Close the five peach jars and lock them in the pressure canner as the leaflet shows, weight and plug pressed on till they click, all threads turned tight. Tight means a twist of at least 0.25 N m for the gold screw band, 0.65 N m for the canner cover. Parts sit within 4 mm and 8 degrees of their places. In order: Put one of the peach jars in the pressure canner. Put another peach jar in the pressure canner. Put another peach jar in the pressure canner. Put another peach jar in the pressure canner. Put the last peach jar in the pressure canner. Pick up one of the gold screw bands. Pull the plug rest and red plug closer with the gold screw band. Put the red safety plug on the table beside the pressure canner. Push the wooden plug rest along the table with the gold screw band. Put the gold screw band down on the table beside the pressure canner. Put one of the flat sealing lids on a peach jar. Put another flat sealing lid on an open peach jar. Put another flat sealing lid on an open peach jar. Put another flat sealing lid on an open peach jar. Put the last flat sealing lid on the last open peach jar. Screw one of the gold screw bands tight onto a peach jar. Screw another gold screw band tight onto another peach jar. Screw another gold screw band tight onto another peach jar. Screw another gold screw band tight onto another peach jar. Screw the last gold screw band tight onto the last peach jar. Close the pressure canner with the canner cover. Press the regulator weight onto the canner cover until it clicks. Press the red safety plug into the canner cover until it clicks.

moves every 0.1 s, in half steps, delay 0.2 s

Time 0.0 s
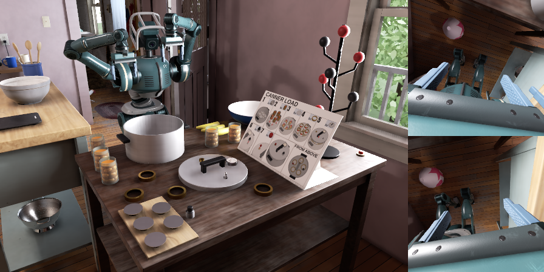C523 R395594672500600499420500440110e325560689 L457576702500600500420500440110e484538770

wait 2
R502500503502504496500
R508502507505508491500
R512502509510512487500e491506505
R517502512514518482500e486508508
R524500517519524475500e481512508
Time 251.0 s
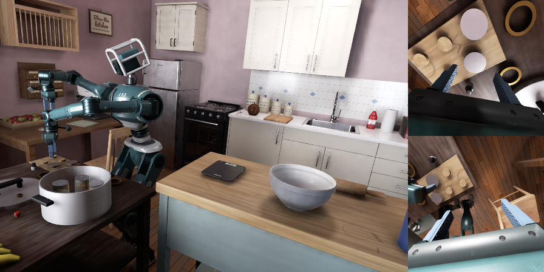C516 R275587643500600500427500568100e276539718 L303635596500600500534500406076e370560570

L498526502
L496554503
L496566503
L496560501
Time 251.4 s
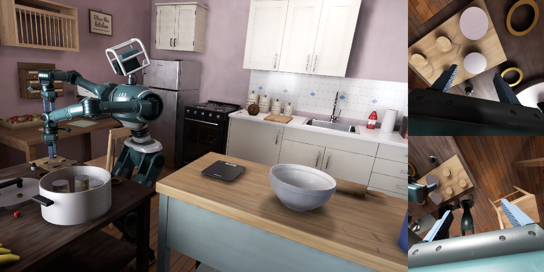C516 R275587643500600500427500568100e276539718 L302639596500600500534500406076e370561570

L500544500
L500524500
L500510500
hold
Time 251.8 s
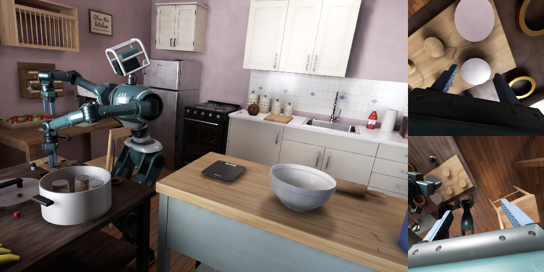C516 R275587643500600500427500568100e276539718 L302650596500600500534500406076e368568572

L500500500
L500498500498500500475
hold
hold
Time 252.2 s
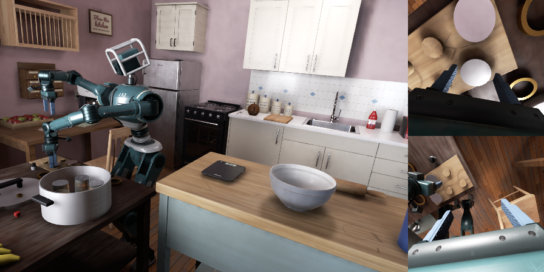C516 R275587643500600500427500568100e276539718 L302651596500600500534500406076e368569573

hold
hold
hold
hold
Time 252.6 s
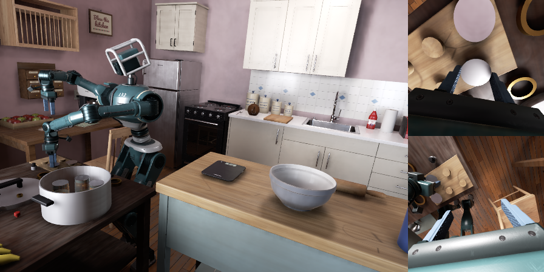C516 R275587643500600500427500568100e276539718 L302650596500600499534499406060e368569573

hold
L500488500
L504476497
L522466482502492500500e518466473
L545462463502484500500
L566454443500476500500
L581446435500470498500
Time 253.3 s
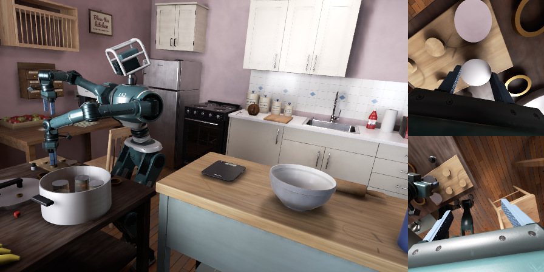C516 R274587643500600500427500568100e276539718 L304646595500600500536500407060e369565570

L588440430500468498500
L590440427500468498500
L590444425502468498500
L587446424502468498500
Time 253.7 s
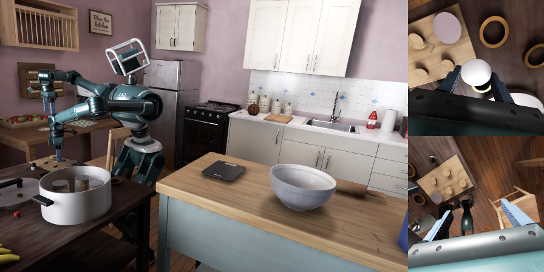C516 R275587643500600500427500568100e276539718 L319635582499600499554500416060e385554555

L586450418500468500500
L586456414500468500500
L585462410500468498500e602476482
L582468406500468498500
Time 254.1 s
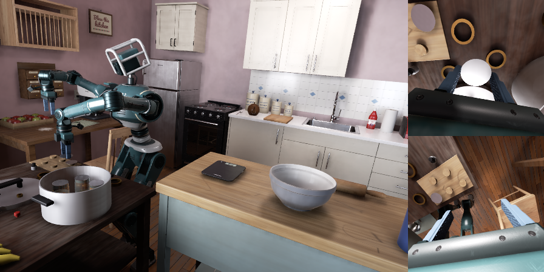C516 R275587643500600500427500568100e276539718 L338624565499600500572500430060e407546545

L578474405500470498500
L578480401500470498500
L575486397500470498500
L572490394498470500500
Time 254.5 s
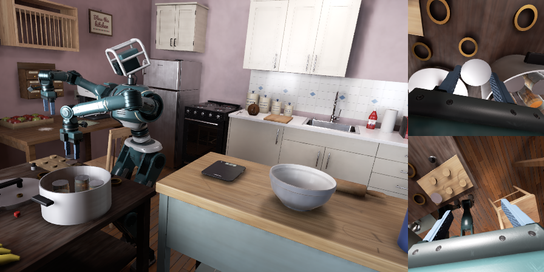C516 R275587643500600500427500568100e276540718 L355616546500600500586500449060e428543542

L570496394498472500500
L570500392500472498500e537508504
L568502392500472498500e525504504
L568500392498472500500
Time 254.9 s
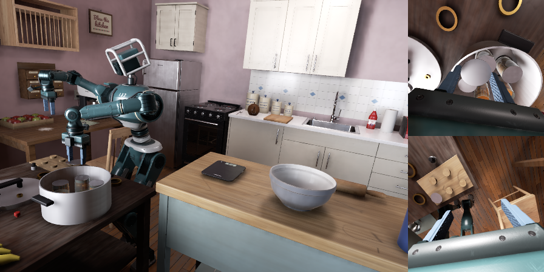C516 R275587643500600500427500568100e276540718 L371614523500600500595500469060e443546542

L568500392498472500500
L563504399498472500500
L545520428498480498500
L524536460498490498500
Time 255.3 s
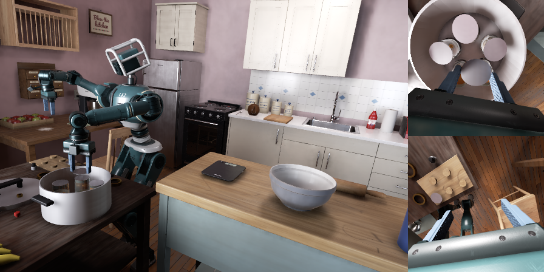C516 R275587643500600500427500568100e276540718 L386614500500600500599500489060e446548542

L507528483
L501512496
L500502500500500500500
hold
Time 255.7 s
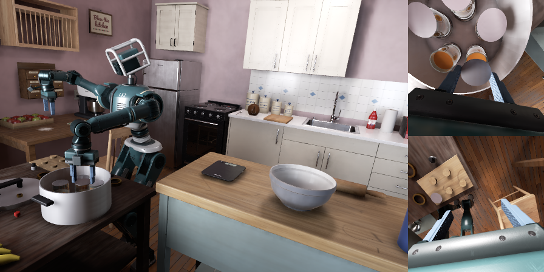C516 R275587643500600500427500568100e276540718 L392619489500600500600500499060e445552542

hold
hold
hold
L498498502
hold
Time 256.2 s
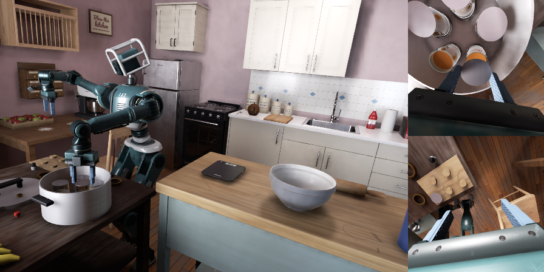C516 R275587643500600500427500568100e276540718 L392620489500600500600500499060e445552542

hold
hold
L500522502
L502542502
L502544502
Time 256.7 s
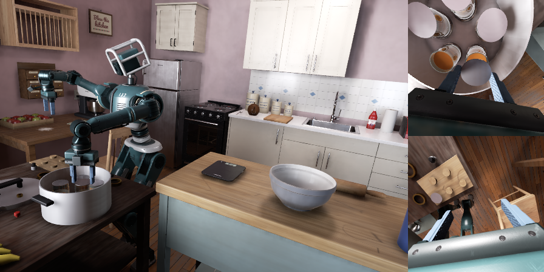C516 R275587643500600500427500568100e276540718 L392619490500600500600500499060e445552542

L500534500
L500526502
L500522500
L500512500
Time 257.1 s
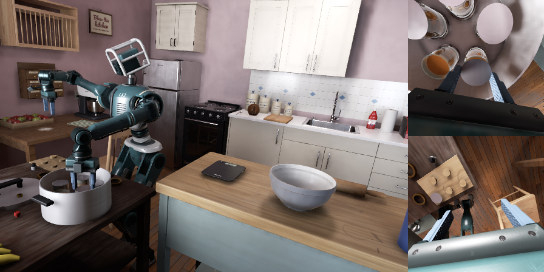C516 R275587643500600500427500568100e276540718 L392627490500600500600500499060e444555541

hold
hold
hold
L500500500500500500510
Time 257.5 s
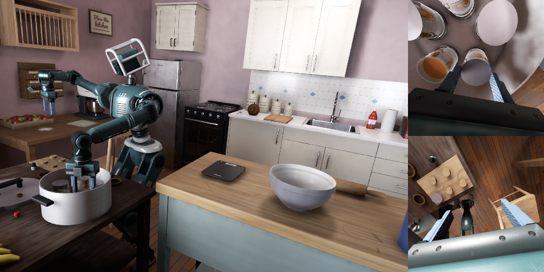C516 R275587643500600500427500568100e276540718 L392630490500600500600500499060e444556541

hold
hold
hold
L500484500
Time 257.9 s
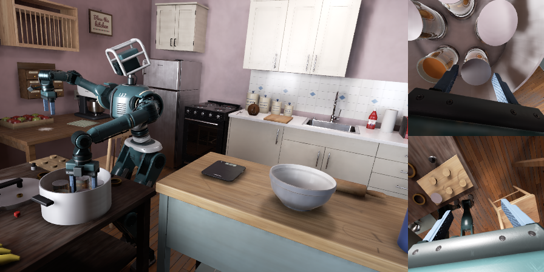C516 R275587643500600500427500568100e276540718 L392630490500600500600500499070e444556541

L500456500
L492432513500504500506
L478420538500512500500e518462509
L464436566500520500500e518464509
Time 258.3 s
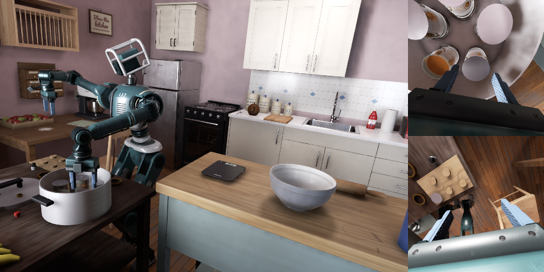C516 R275587643500600500427500568100e276540718 L392624490500600500600500499070e444554541

L451468589500526500500e511476506
L445494602502532500500e500488502
L442500606502534500500e494490501
L440500609502532500500e484490499
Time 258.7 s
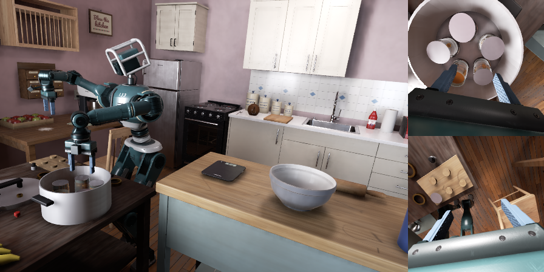C516 R275587643500600500427500568100e276540718 L384614505500600499599500483076e448548543

L442500606502532500500e475488498
L442502606502532500500e463488496
L439504605500534502500e457486497
L439508605500534502500
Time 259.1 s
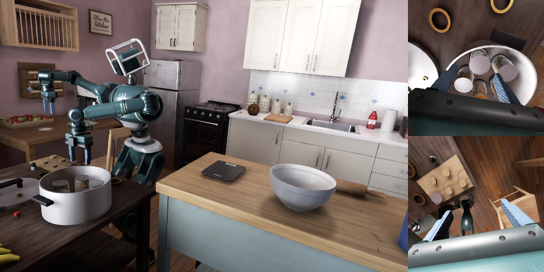C516 R275587643500600500427500568100e276540718 L372614528501600499592499460076e445545543

L439510605502534500500
L439514603502536500500
L437518603502536500500
L437522601502536502500e410496510
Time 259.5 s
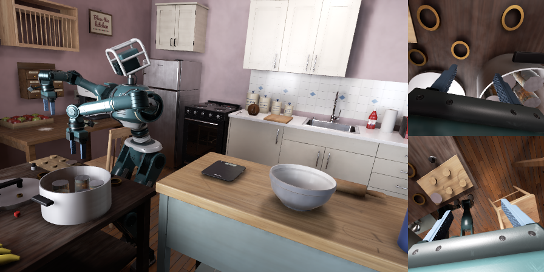C516 R275587643500600500427500568100e276540718 L359616551500600499578499438076e433543542

L437524599500538502500
L436528597500538500500
L436532597502538500500
L434536595502540502500
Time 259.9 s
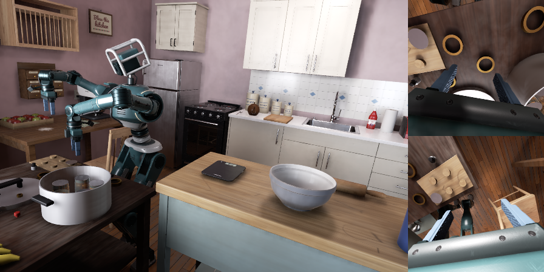C516 R275587643500600500427500568100e276540718 L346621572500600499558499419076e414542544

L434538593500540502500
L435538591500540502500
L437538589500540500500
L444534580500534500500e425526554
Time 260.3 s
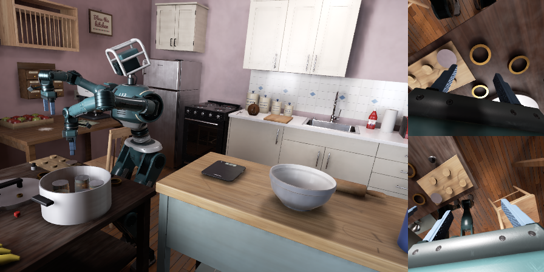C516 R275587643500600500427500568100e276540718 L332628593500600500532500405076e392547552

L455526564500526502500e446518545
L474516539500516502500
L488506516
hold
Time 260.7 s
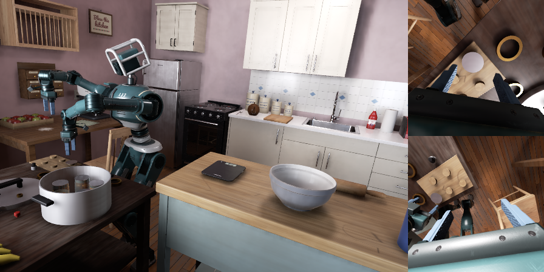C516 R274587643500600500427500568100e276539718 L321635608500600500510500400076e376553563

L500500498
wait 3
L502500498
hold
hold
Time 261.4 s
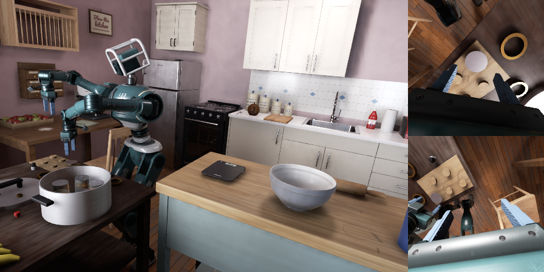C516 R275587643500600500427500568100e276540718 L320635609500600500509500400076e375554565

hold
L500528500
L502556500
L502566500
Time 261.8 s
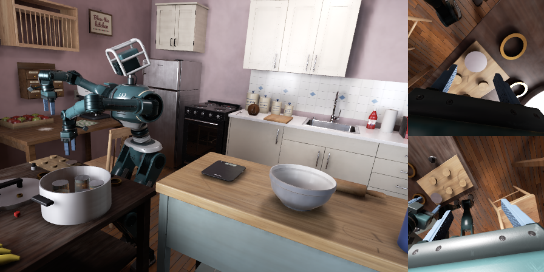C516 R275587643500600500427500568100e276540718 L320636609500600500509500400076e375554564

L500560500
L500544500
L500524500
L500508500
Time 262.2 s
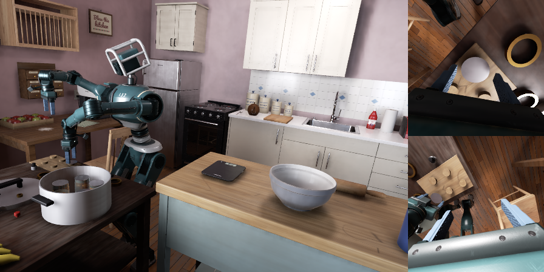C516 R275587643500600500427500568100e276540718 L321649609500600500509500400076e373561565

hold
hold
L500500500500502500475
hold
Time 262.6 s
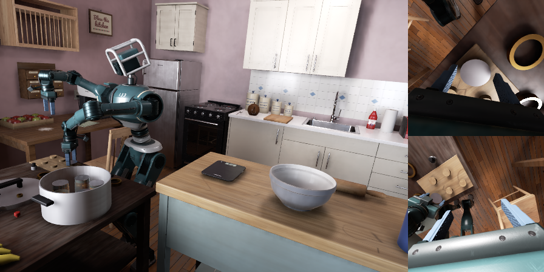C516 R275587643500600500427500568100e276540718 L321651609500600500509500400076e373563566

hold
hold
hold
hold
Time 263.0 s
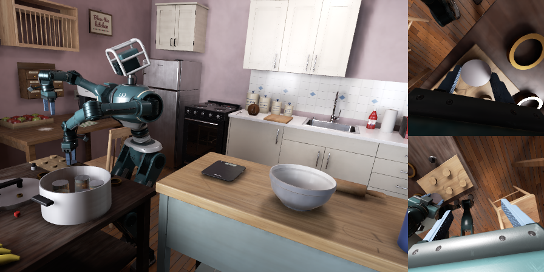C516 R275587643500600500427500568100e276540718 L321651609500600500508500400060e373563566

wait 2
L500488500
L501474496500498500500
L513466478500490500500
L527464455500480500500
L540456431500470500500
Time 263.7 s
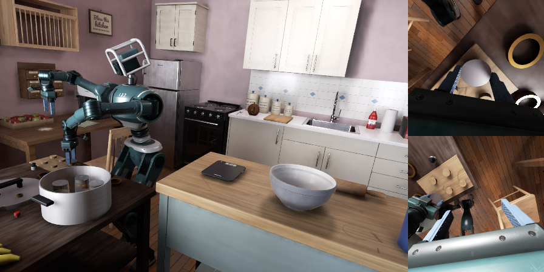C516 R275587643500600500427500568100e276540718 L321648608500600500508500400060e373562565

L550446415500464500500
L553440409502462498500e583454447
L552440407502462498500e588452454
L552444405500460498500
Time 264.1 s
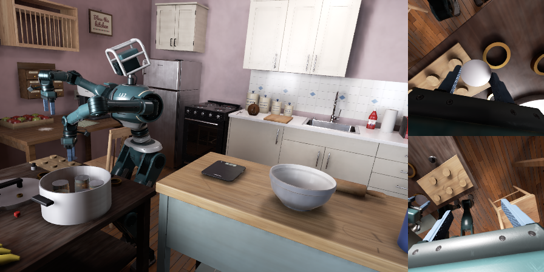C516 R275587643500600500427500568100e276540718 L328639595499600500528500404060e385554555

L552448405498460498500
L551454401500462500500
L551458397500462500500
L548464393500462498500
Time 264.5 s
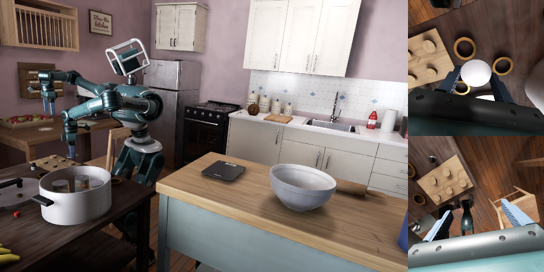C516 R275587643500600500427500568100e276540718 L339626575500600500555500416060e404546546

L544470392500462498500
L543474388498462498500
L543480388498462500500e548498497
L539486387500464500500e538500498
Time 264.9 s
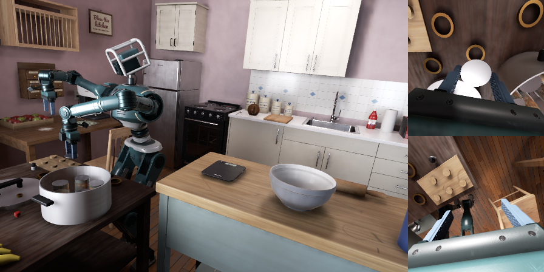C516 R275587643500600500427500568100e276540718 L350618552500600501576501435060e421544542

L537492385500466500500e526506498
L536498383498466498500
L534500383498466498500
L534500383498466500500
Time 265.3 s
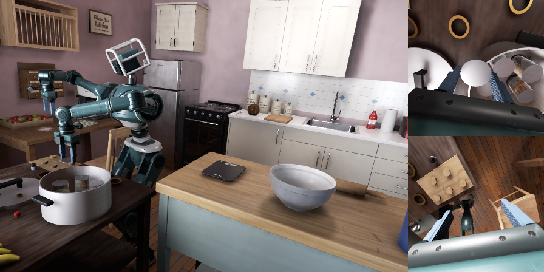C516 R275587643500600500427500568100e276539718 L358615528500600501591501458060e430544542

L534500383498466500500
L534502383498466498500
L530506394498468498500
L519522426498478500500
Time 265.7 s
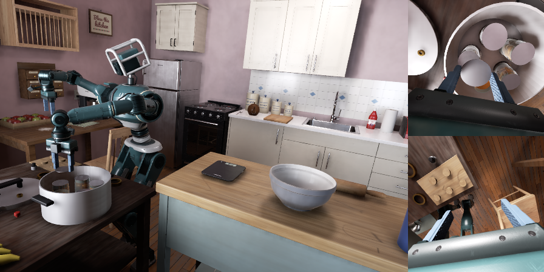C516 R275587643500600500427500568100e276540718 L366615503500600501598500482060e429548541

L510536460498488500500
L503528483
hold
L498500500
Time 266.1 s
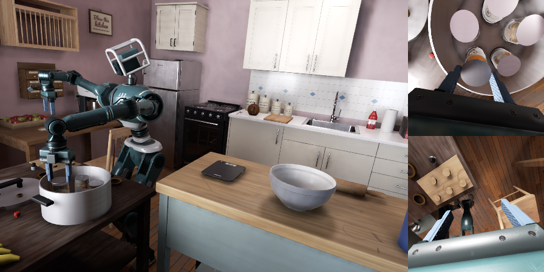C516 R275587643500600500427500568100e276540718 L370619487500600500600500499060e421554541

hold
hold
hold
hold
L498500502
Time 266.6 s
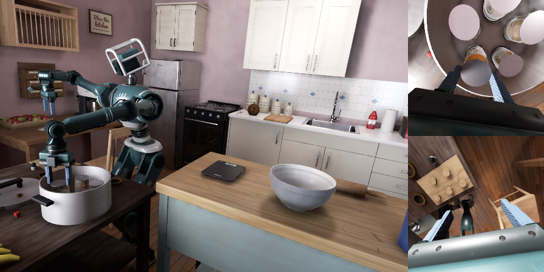C516 R275587643500600500427500568100e276539718 L370620486500600500600500500060e421555541

hold
hold
hold
L500520500
L502538500
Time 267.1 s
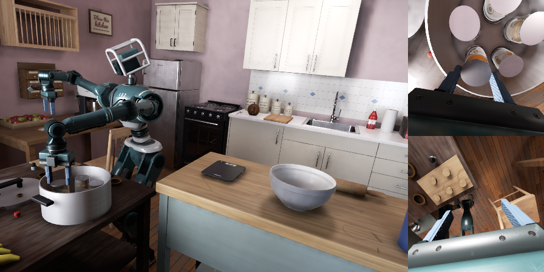C516 R275587643500600500427500568100e276539718 L370620486500600500600500499060e421555541

L502542500
L500534500
L500526500
L500520500
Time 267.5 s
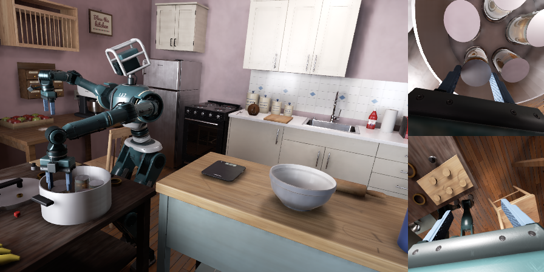C516 R275587643500600500427500568100e276539718 L370627486500600500600500500060e421558540

L500512500
hold
hold
L500502500
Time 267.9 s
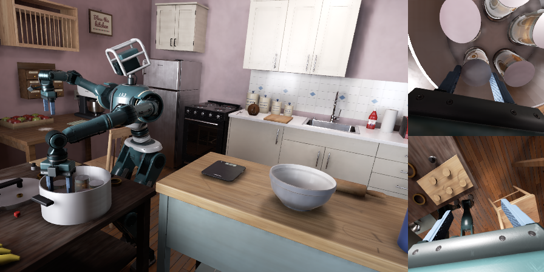C516 R275587643500600500427500568100e276539718 L370631486500600500600500500060e420560540

L500500500500500500510
hold
hold
hold
L500494500
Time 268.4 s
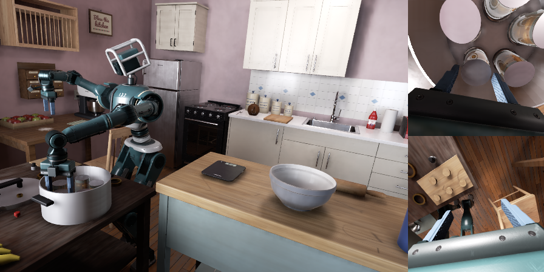C516 R275587643500600500427500568100e276540718 L370631486500600500600500499070e420560540

L498470500
L495448509500502500514
L486442541500512500500
L478452576502522500500e539450502
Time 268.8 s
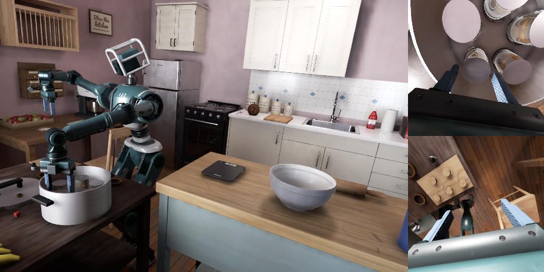C516 R275587643500600500427500568100e276540718 L370626486500600499600500499070e420559540

L469468600502528500500
L464480609502530500500
L463488613502532500500
L463488613502534502500
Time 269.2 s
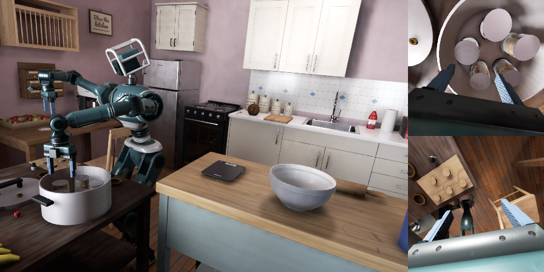C516 R275587643500600500427500568100e276540718 L365618503500600500599500483084e427549541

L465488613502532502500
L465488613500532500500
L463494613500532500500
L463502611502532500500e466484505
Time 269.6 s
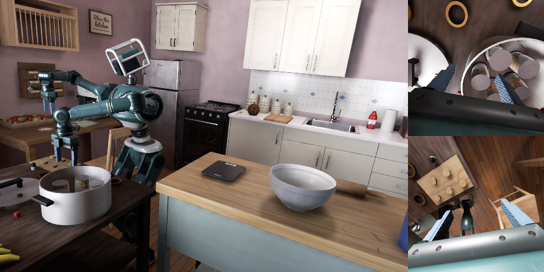C516 R275587643500600500427500568100e276540718 L358615527500600500592500460084e430545541

L467528602502530500500
L473556589502526500500
L481586562502516500500
L489598534502510500500
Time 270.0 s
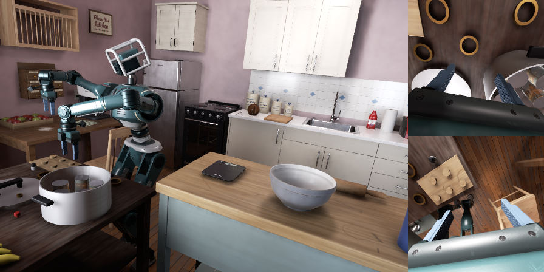C516 R275587643500600500427500568100e276539718 L351618550500600499580500440084e424543542

L496588515
L501564504
L500532500
L500510500
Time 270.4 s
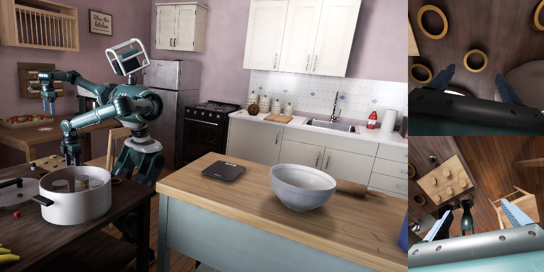C516 R275587643500600500427500568100e276539718 L349637556501600500576500435084e416551542

hold
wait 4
L500500498
hold
hold
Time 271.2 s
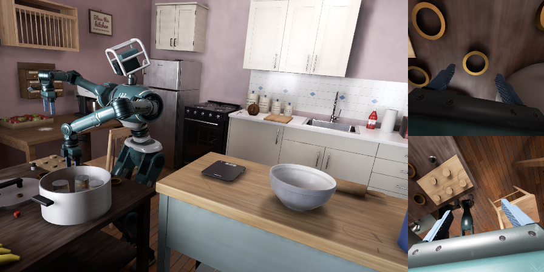C516 R275587643500600500427500568100e276540718 L349639556500600500576500435084e415553542

hold
L500526500e490504502
L500554502498500502500e488522500
L500566502e486534500
